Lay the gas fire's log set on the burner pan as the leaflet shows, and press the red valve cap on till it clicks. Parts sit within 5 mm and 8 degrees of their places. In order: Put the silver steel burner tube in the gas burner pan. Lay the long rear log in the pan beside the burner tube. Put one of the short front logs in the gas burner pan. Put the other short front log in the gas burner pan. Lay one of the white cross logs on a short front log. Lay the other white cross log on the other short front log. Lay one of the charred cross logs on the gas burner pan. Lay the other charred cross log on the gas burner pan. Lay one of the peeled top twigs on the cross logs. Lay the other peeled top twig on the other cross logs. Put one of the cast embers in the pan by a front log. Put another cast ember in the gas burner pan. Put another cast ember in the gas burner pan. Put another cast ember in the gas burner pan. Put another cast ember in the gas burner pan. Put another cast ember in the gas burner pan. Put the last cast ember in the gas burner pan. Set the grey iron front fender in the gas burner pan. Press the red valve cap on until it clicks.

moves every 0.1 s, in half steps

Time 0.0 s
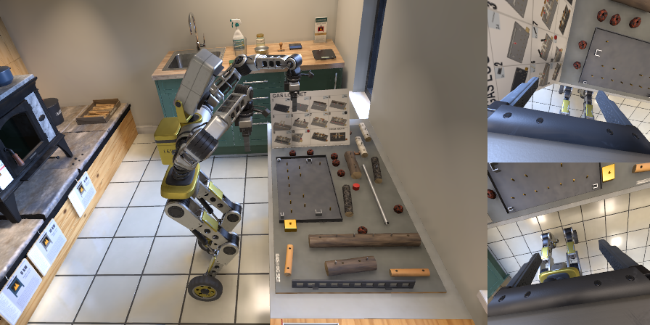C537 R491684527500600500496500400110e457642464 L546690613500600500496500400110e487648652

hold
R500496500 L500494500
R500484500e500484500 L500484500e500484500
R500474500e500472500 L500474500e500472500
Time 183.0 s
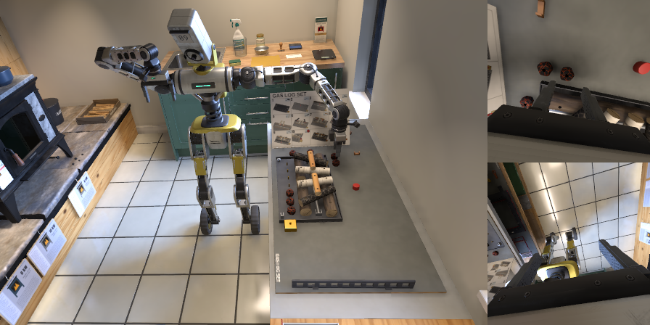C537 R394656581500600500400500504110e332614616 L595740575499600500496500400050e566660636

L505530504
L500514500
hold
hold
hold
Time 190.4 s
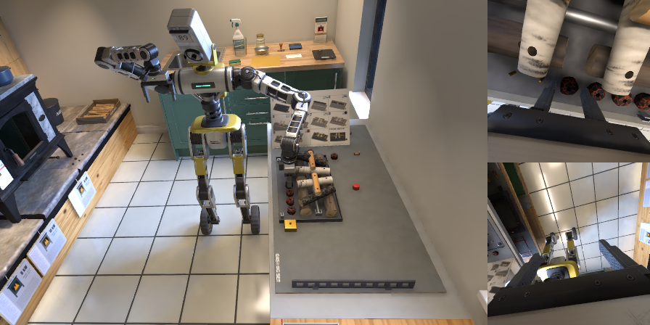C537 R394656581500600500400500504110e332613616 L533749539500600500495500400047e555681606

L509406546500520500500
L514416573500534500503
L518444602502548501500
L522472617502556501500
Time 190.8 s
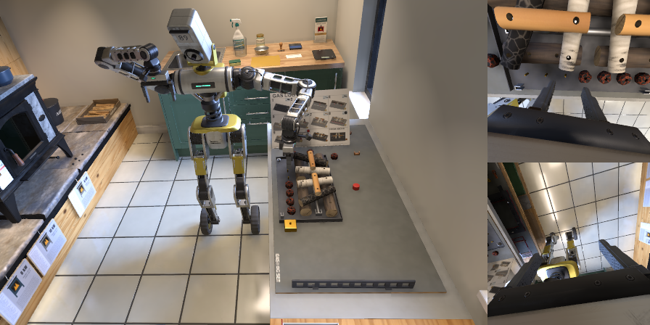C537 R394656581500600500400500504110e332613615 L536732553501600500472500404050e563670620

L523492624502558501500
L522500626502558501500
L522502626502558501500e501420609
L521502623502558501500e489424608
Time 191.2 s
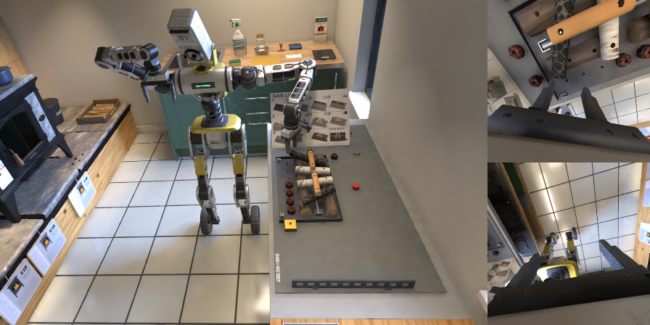C537 R394656581500600500400500504110e332613615 L540731579501600500435500424050e566654643

L521514614502554501503
L518530602502548501500
L513544570502534501500
L507554541502518501500
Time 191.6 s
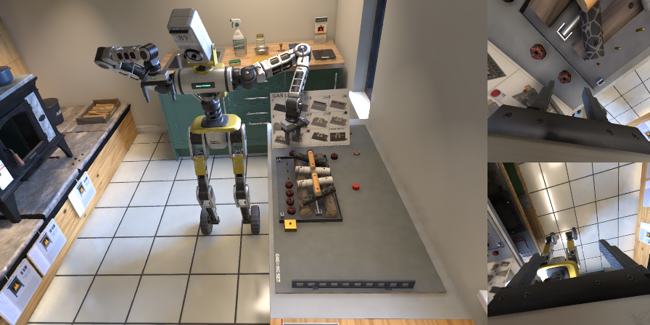C537 R394656582500600500400500504110e332613616 L544737600500600500413500450053e562642657

L503546517500508500500
L502530505500502500500
L501514503
hold
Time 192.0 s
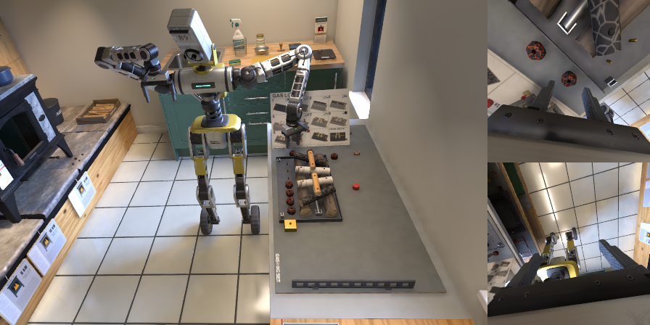C537 R394656581500600500400500504110e332613616 L544744602500600500412500453053e563643655

hold
hold
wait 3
L501516498
L501534498
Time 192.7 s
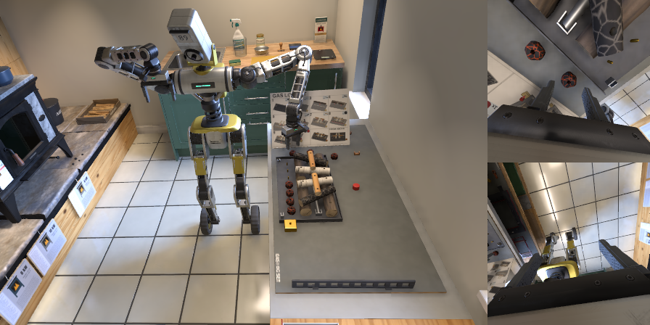C537 R394656581500600500400500504110e332613616 L544746602500600500412500453053e563644654

L500552500
L500558500
L500548500
L500530500
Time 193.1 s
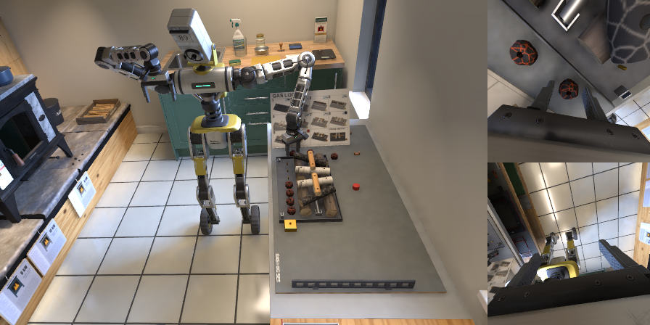C537 R394656581500600500400500504110e332613616 L544757602500600500412500453053e565650648

L500514500
hold
hold
hold
L500498500500500500460
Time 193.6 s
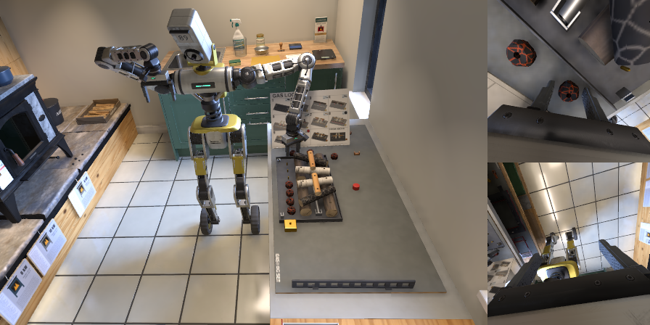C537 R394656581500600500400500504110e332613616 L544758602500600500412500453053e565651647

L500498500500500500460
L500500500500500500460
L500500500500500500490
L500500500500500500490
L500500500500500500490
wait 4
L500486500
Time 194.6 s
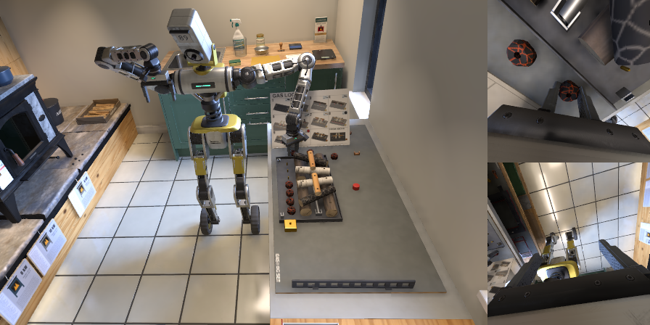C537 R394656581500600500400500504110e332613616 L544758602500600500412500453033e565650647

L500470500
L500442496e492476536
L498418490500496500500
L493404472500488500500
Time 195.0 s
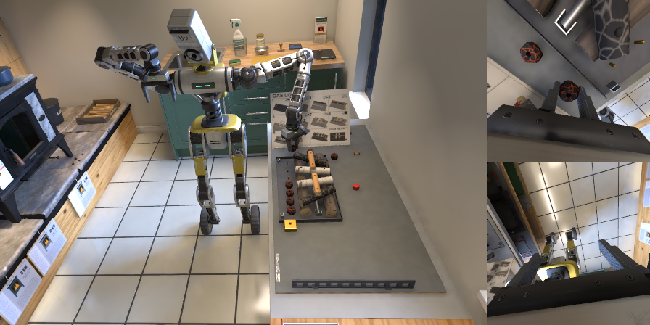C537 R394656581500600500400500504110e332614616 L544749601500600500412500453033e564646654

L489404453500480500500
L483424423502470501500
L478450401502462501500
L474476386500456500500
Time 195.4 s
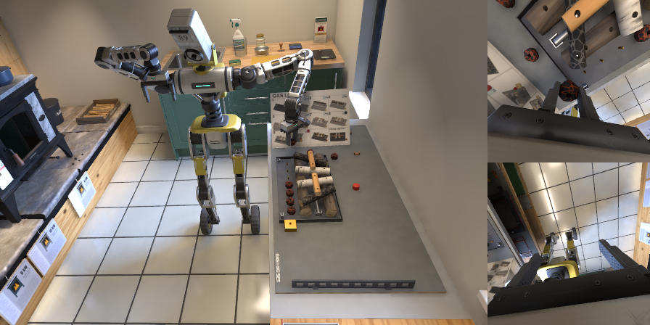C537 R394656582500600500400500504110e332614616 L541730586500600500424500435033e565649649

L473494383498454499500
L475510384498454499500
L474524390500456500500
L479548408500464500500
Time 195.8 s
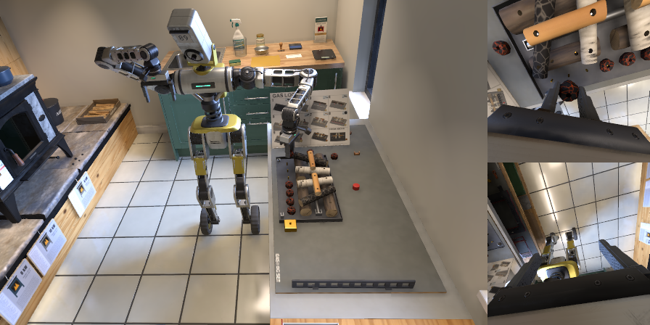C537 R394656581500600500400500504110e332613616 L536731562500600501450501414033e565666627

L486570431498474499500e478548434
L492574461498484499500
L496564480498492499500
L498546495
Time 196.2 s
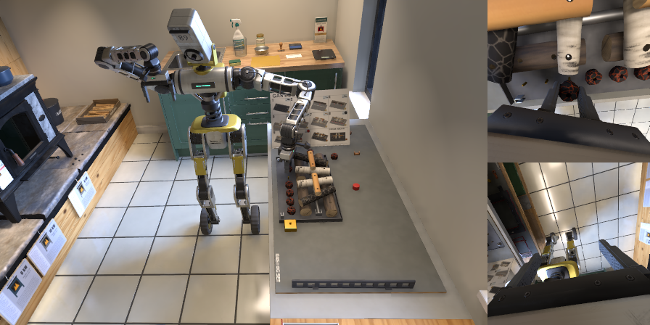C537 R394656581500600500400500504110e332613616 L534744552500600501462501408033e561675616

L501528498498500499500
L502514501
hold
hold
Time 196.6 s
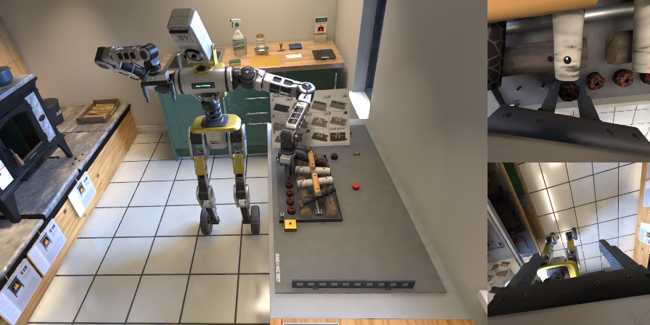C537 R394656581500600500400500504110e332613616 L534749552500600500462500407033e561676616

hold
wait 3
L500508500
L498518499
L498526499
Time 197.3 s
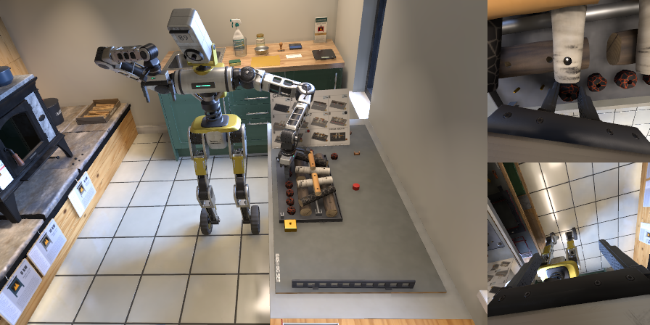C537 R394656581500600500400500504110e332613616 L533752552500600500462500407033e561677616

L500528500
L500526500
L500520500
L500510500
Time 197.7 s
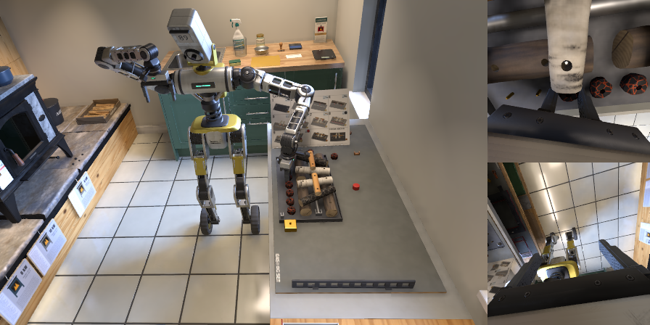C537 R394656581500600500400500504110e332613616 L534757552500600500462500407033e560679615

hold
hold
L500500500500500500512
hold
hold
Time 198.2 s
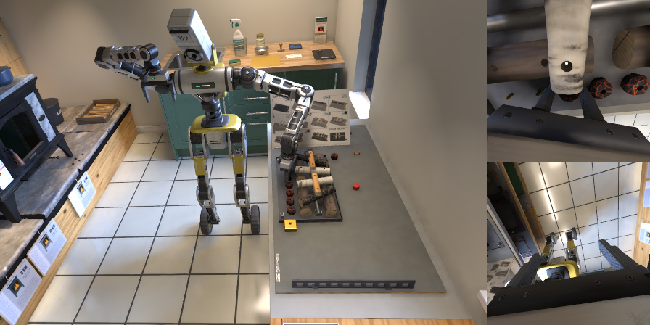C537 R394656581500600500400500504110e332613616 L534757552500600500462500407045e560679615

hold
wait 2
L500486500
L500468500
L503440504500502500500
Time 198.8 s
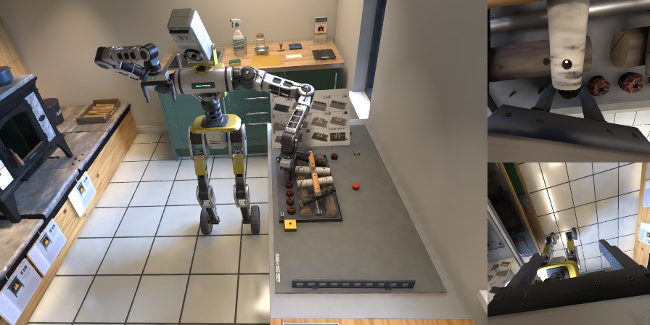C537 R394656581500600500400500504110e332613616 L534753552500600500462500407045e560678616

L509420513500506500500
L524410533500514500500
L538416556502522501503
L553440576502530501500
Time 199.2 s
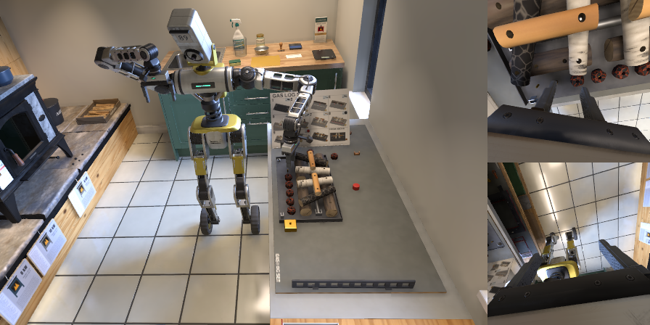C537 R394656581500600500400500504110e332613615 L538736559500600500453500412047e564668625

L562468589500536500500
L566488598500540500500
L568496599502540501503e496428598
L570500600502540501500e486436591
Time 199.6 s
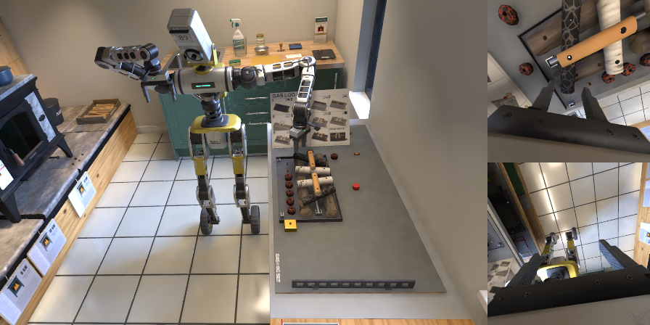C537 R394656581500600500400500504110e332613616 L552732579500600500431500428051e566652645

L569502597500540500500e479444585
L562514589500536500500
L553530576502530501500
L537546553502522501500
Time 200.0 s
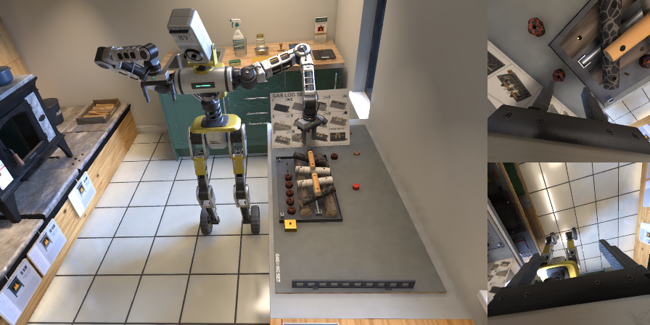C537 R394656582500600500400500504110e332613616 L565735598500600500415500448051e562642659

L519552529500512500500
L508544511
L503528504
L502512501
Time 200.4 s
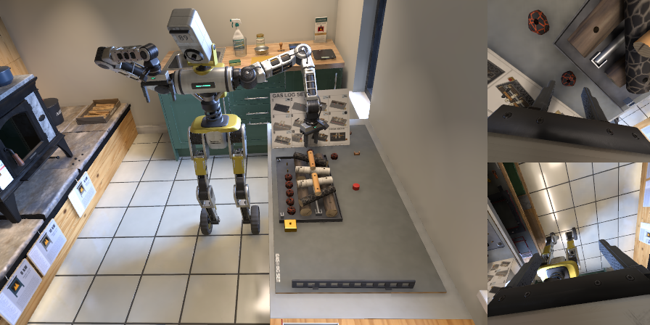C537 R394656581500600500400500504110e332613616 L568744601500600500412500453051e562643658

L500504500
hold
L500500500500502500500
hold
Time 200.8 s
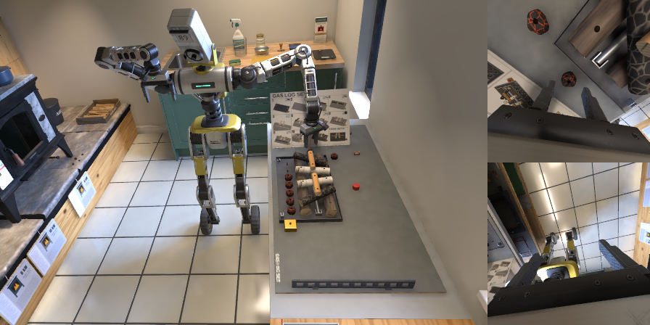C537 R394656581500600500400500504110e332613616 L568744601500600500411500453051e562644657

hold
hold
L498516499500498500504
L498534499
L497550501
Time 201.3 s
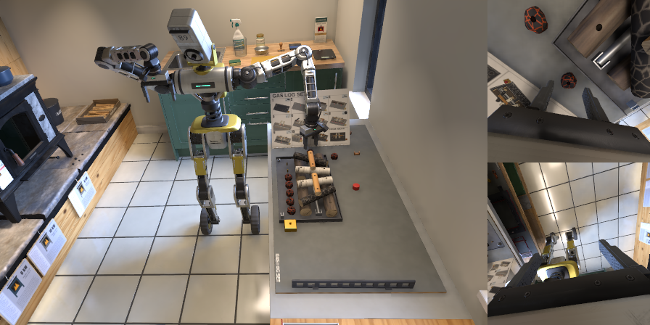C537 R394656581500600500400500504110e332613616 L567747601500600500412500453055e563645656

L499558502
L500548500
L500530500
L500512500
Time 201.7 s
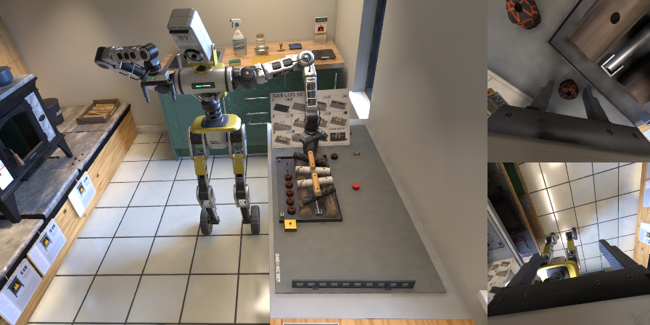C537 R394656581500600500400500504110e332613616 L567757602500600500412500453055e565649651

L500504500
hold
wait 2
L500498500500500500460
L500500500500500500460
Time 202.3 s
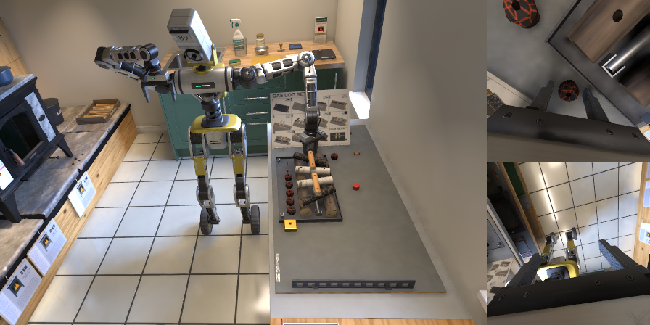C537 R394656581500600500400500504110e332613616 L567758602500600500412500453055e565649650

L500500500500500500460
L500500500500500500490
L500500500500500500490
L500500500500500500490
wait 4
L500484500
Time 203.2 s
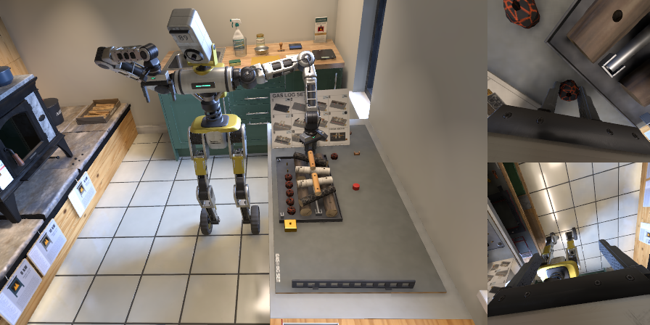C537 R394656581500600500400500504110e332613616 L567758602500600500412500453034e565649650

L498464499
L495430496500498500500
L490404489500494500500e485470546
L472396471500482500500
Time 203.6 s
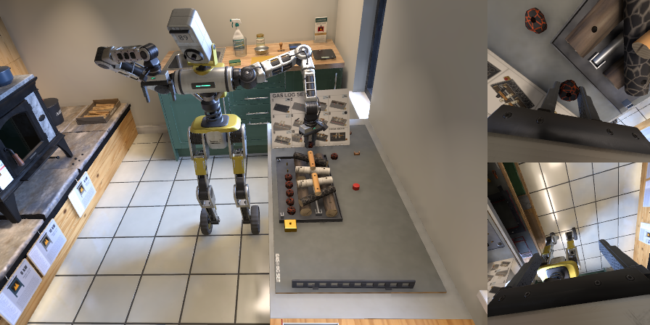C537 R394656581500600500400500504110e332613616 L566744601500600500413500451034e563644657

L452406448502470501500
L430436427502460501500
L418466412500452500500
L412492405500448500500
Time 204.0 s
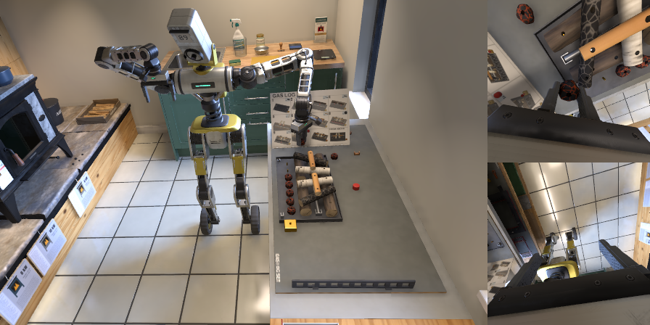C537 R394656581500600500400500504110e332613615 L551729584501600500433500426034e564647652

L411510407500448500500
L420540418500454500500
L435564432499462502500
L459576456497474501500
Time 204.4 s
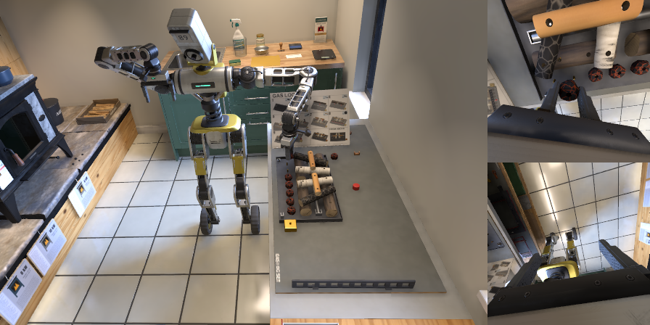C537 R394656581500600500400500504110e332613616 L537737569500600501457501410034e566663632

L480572477498486499500
L492554494
L498534499
L500516500
